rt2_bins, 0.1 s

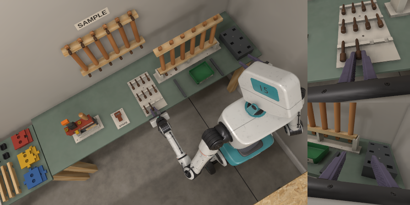R 421 -297 134, 95 17 -26, 17 -98 0, 70. L 469 413 23, 76 1 -65, 1 -100 0, 16. Base. Camera -54 480 1631, 33 -6 -94, -48 -87 -12

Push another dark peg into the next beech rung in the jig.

0 128 128 128 128 128 128 116 128 126 134 128 128 128 255 128 128 128
